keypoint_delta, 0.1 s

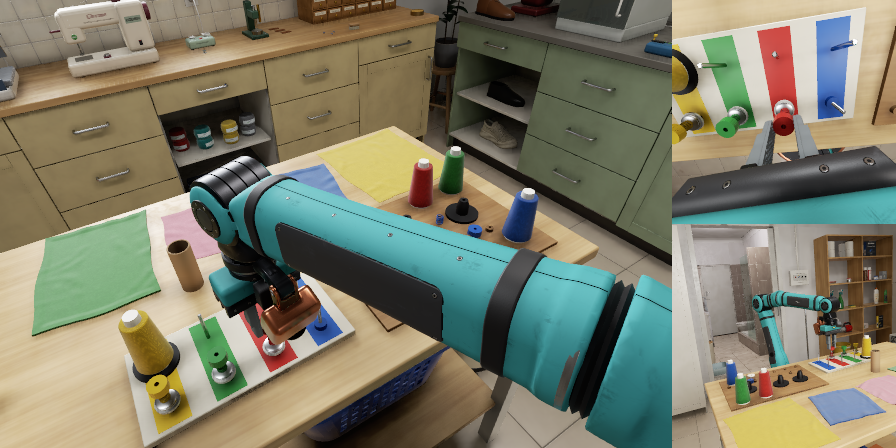R -130 491 384, 0 100 0, 80 0 60, 27. Camera 579, -3 63 78, 100 6 0

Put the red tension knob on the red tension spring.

R501503498508499507492499495
